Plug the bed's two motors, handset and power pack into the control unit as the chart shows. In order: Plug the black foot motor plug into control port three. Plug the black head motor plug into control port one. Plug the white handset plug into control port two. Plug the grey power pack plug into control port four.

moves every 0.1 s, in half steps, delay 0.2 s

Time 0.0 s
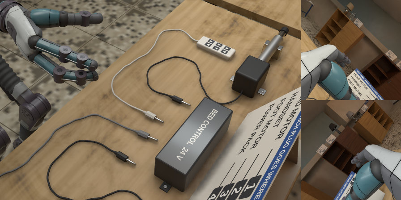C548 R482609392599512502502500400119t521486652i530630654m506630655e375683356 L511607496523522405403503477119t521513652i530370654m506370654e492678619

hold
Ri499500500m500498500
Ri497500500m500476498
Ri494500500m501446482
Ri493500499m502434454
Rm502452449
Rm502479463
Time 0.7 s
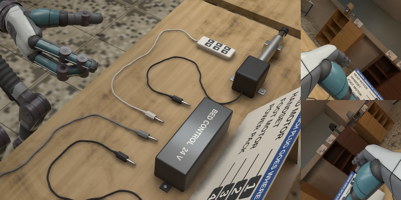C548 R482609392599512502502500400102t521486652i525629653m506589645e375683356 L511607496523522405403503477119t521513652i530370654m506370654e492678619

hold
Rm501498492
Ri499499500m500500494
R500502500498498500500t500503501i499496500
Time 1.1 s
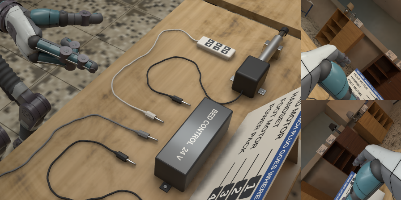C548 R482609392599512502502500400083t521486652i522625654m508554598e375683356 L511607496523522405403503477119t521513652i530370654m506370654e492678619

R502506502494496501500t500507501i500493500
R501510504487494504500t500510501i500493499
R503512505481490507500t500511501i500493499
R503514505474484508500t500510500i500493499
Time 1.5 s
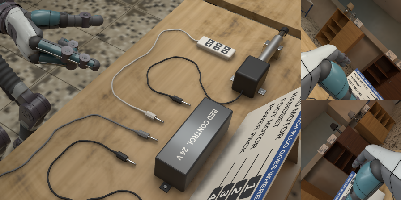C548 R482609392599512504504497400074t522491653i521617656m508555593e374684355 L511607496523522405403503477119t521513652i530370654m506370654e492678619

R503516505468480509500t500510500i500492500e438498480
R503518507464478508500t500511500i500490496e434494481
R505520509464478508500t500509498i501490490e436492481
R507522509464478508500t500510493i502490485e440492484
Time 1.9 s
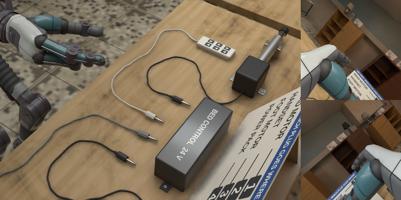C548 R483613393597520511515478404056t522505653i522607655m508555593e366684353 L511607496523522405403503477119t521513652i530370654m506370654e492678619

R507524509464478510500t502510487i503491485e443490487
R506524511464480510500t502511482i502491490e447488487
R506528513466478511500i502491496e451486490
R508530513466478509500t500507492i501490499e455486491
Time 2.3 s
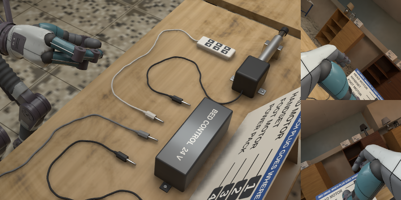C548 R484617395594531518530457415035t523519644i524593637m508555593e354682349 L511607496523522405403503477119t521513652i530370654m506370654e492678619

R508530513466478509500t500508498i501495500e457484491
R510532516464478510500t500510499i500495500e465480492
R508532515464478510500i500497500e467476492
R508532515464478510500t500502500e471474493
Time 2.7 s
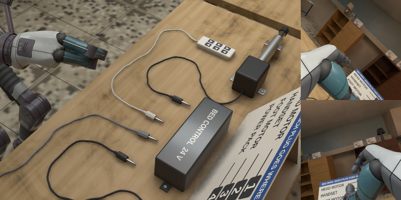C548 R485624398588542522545441433020t524529633i526583635m508555593e346679347 L511607496523522405403503477119t521513652i530370654m506370654e492678619

R510534516466480511500t500501500e475470492
R509532518466480511500t500501500
R509534518466478511500
R509532518464478510500t501503499i501495499m500500499
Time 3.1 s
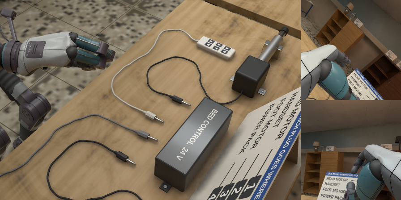C548 R487631401582554521557431456013t524534633i526580635m508555593e340674346 L511607496523522405403503477119t521513652i530370654m506370654e492678619

R509532518464478510500t500501500i500499500m500499500
R509532518464478510500t500502499i500498499
R509532518466478511500t500501501i500502501m500500501
R509532518466480511500e503454496
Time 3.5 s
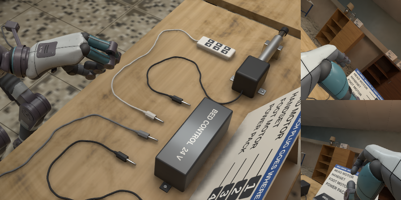C548 R489638405574564518567427484010t524536633i526578635m508554592e338667345 L511607496523522405403503477119t521513652i530370654m506370654e492678619

R509532520466480511500e505452497
R509534520466480511500
R509534520466478511500
R509532518464478510500
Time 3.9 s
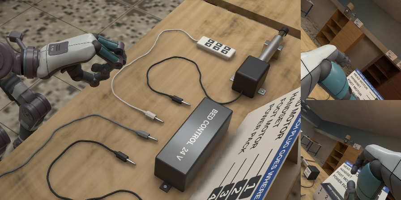C548 R490646408567573511572432511010t524537633i526579636m508554593e339658345 L511607496523522405403503476119t521513652i530370654m506370654e492677619

R509530518464480510500
R507528517464480510500
R507528517466480511500
R506524515466480511500e526464504
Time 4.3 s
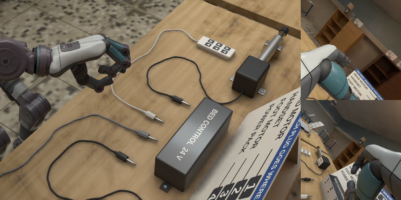C548 R492653411561579501573443537010t524537633i526579636m508554593e343651345 L511607496523522405403503476119t521513652i530370654m506370654e492678619

R506522513466480511500e531464507
R506520513464480510500e531466507
R506520513464480510500e537466510
R504518513464480512500
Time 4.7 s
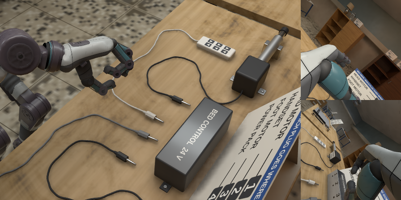C548 R493658414556582489570460559010t524537633i526579636m508554593e348644346 L511607496523522405403503477119t521513652i530370654m506370654e492677619

R504518511465480513500
R504512511468480511500
R503512509470484509500
R503508507477488506500
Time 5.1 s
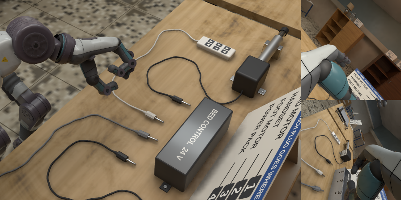C548 R494661416552582476562482576010t524537633i526579636m508554593e356638348 L511607496523522405403503476119t521513652i530370654m506370654e492677619

R501508504485492504500
R501506504491494503500
hold
hold
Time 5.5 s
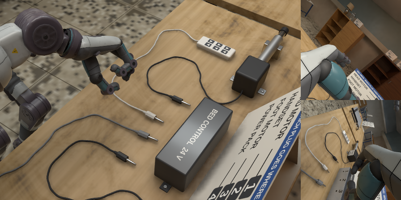C548 R494663417551580469556496582010t524537633i526579636m508554593e361635349 L511607496523522405403503477119t521513652i530370654m506370654e492677619

hold
R513508510t500498500i499502500
R530518525e535498510
R550532541e560500518
R563538551498498498500e575506525
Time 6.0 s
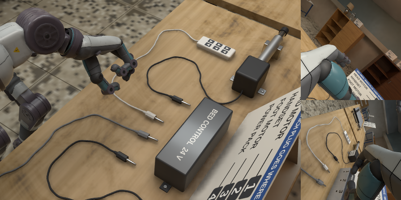C548 R495663417551580468556497583010t524537633i526580636m508554593e362635350 L511607496523522405403503477119t521513652i530370654m506370654e492678619

R569544558e583516528
R573546563498496498500e588520533
R575548563498496498500e587518537
R575550563499496496500e587524541
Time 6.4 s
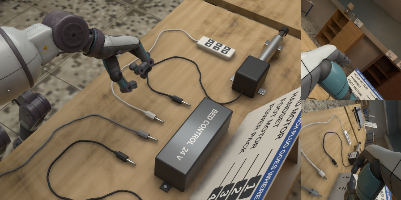C548 R507671427552579468555498583012t524535633i526581636m508554593e376636354 L511607496524522405403503476119t521513652i530370654m506370654e492677619

R575548563e580522542
R569554560499498496500
R560560553498496498500
R548568542498496498500
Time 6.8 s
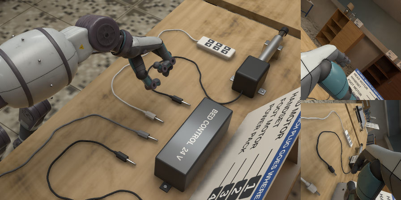C548 R522681439553579469553498585012t524535633i526581636m508554593e394640362 L511607496524522405403503476119t521513652i530370654m506370654e492677619

R529562523
R511552508
R500528500
R498510500
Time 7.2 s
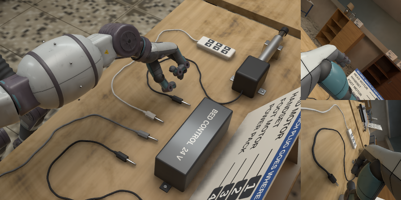C548 R532693448554578469552498586012t524535633i526581636m508554593e405647368 L511607496524522405403503476119t521513652i530370654m506370654e492677619

R500500500
hold
hold
R500518500e498504498
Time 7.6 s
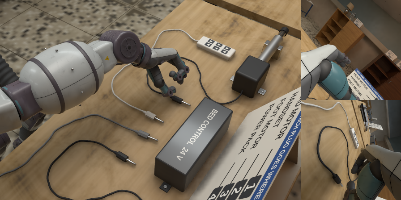C548 R532697448555577469551498586012t524535633i526581636m508554593e405650368 L511607496523522405403503477119t521513652i530370654m506370654e492678619

R498536500e498514498
R498550502
R500550500
R500542500
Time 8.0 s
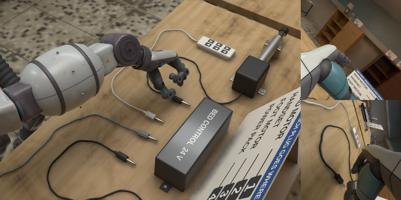C548 R532700448555578469551498586012t524535633i526581636m508554593e405651368 L511607496523522405403503477119t521513652i530370654m506370654e492678619

R500528500
R500514500
hold
R500500500
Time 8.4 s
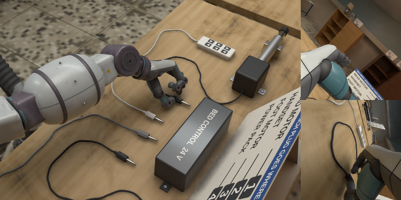C548 R532708448555578469551498586012t524535633i526581636m508554593e405657368 L511607496523522405403503477119t521513652i530370654m506370654e492678619

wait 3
R500504500
R500506500
R500508500
R500508500
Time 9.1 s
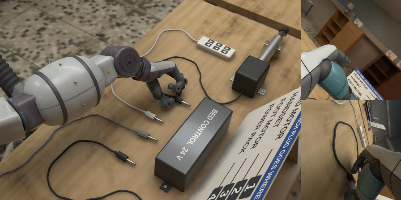C548 R532709448555577469551498586012t524535633i526581636m508554593e405658368 L511607496523522405403503477119t521513652i530370654m506370654e492678619

R500508500
R500500500
Ri500501500
R500500500
